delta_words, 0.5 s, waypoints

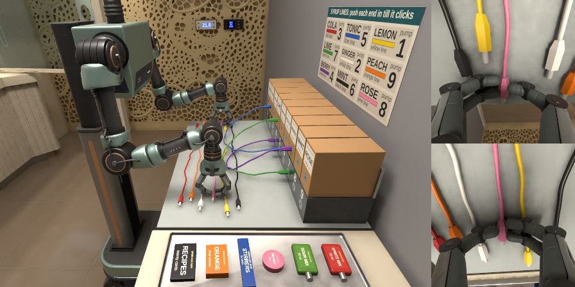R -22 588 704, 0 99 -11, 100 0 -7, 10, tips 0 -15 129, 12 12 130, -12 12 130. L 20 589 1324, 1 99 10, -99 0 12, 10, tips 0 15 129, 12 -12 130, -12 -12 130. Base. Camera 592, -1 47 88, 100 3 0

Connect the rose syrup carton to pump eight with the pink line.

R up 12 tipaway 1 tipright 1 close 10t500506498i500495499m500494498 L up 12 tipaway 0 close 10t500498499i500503500m500502499 B500500500
